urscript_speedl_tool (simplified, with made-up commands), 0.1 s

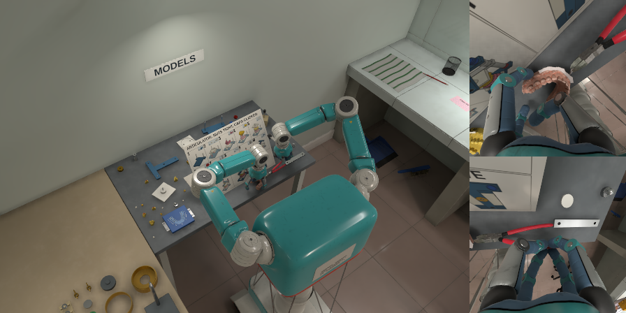R 259 1396 1162, 19 97 13, 98 -17 -12, 5, tips 0 -9 121, 10 0 123, 0 9 123, -8 0 122. L 127 1442 1059, 3 100 6, 79 -6 61, 19, tips 0 -23 85, 38 0 124, 0 -56 123, -38 0 124. Base. Camera 1474, 1 77 64, 100 -2 0

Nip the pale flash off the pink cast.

right: speedl(in_tool([0.000, 0.000, 0.000, 0.00, 0.00, 0.00]), a=5)
right: rq_move(255)
right: set_thumb([0.000, 0.000, 0.000])
right: set_index([0.000, 0.000, 0.000])
right: set_middle([0.000, 0.000, 0.000])
right: set_ring([0.000, 0.000, 0.000])
left: speedl(in_tool([-0.005, 0.020, 0.007, 0.00, 0.00, 0.00]), a=5)
left: rq_move(216)
left: set_thumb([0.000, 0.000, 0.000])
left: set_index([0.000, 0.000, 0.000])
left: set_middle([0.000, 0.000, 0.000])
left: set_ring([0.000, 0.000, 0.000])
set_base([0.000, 0.000, 0.00])
